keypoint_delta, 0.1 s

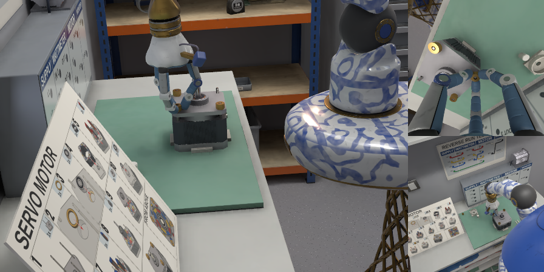R -80 469 1134, 5 100 4, -98 6 -20, 12, tips 0 -15 147, 12 6 146, -11 6 146. Base. Camera 583, -2 43 90, 100 5 0

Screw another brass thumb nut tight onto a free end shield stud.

R500499502487502485511499510t500512494i488494493m513492493 B500500500
